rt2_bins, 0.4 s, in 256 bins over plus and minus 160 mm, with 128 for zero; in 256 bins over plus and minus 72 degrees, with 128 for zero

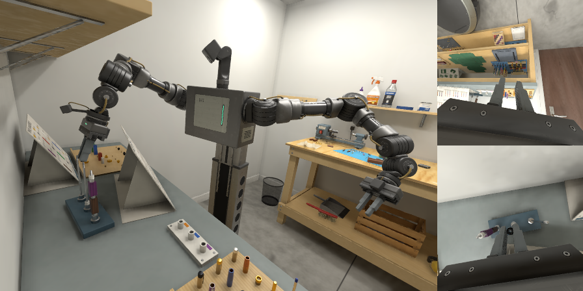R 676 -88 1086, 37 -5 -93, -12 -99 0, 14. L 94 702 975, 59 -32 -74, 54 84 7, 22. Base. Camera 917 616 1341, -79 -55 -28, -59 80 9

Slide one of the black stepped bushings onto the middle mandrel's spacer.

0 128 128 120 128 128 128 233 128 128 128 128 128 128 203 128 128 128
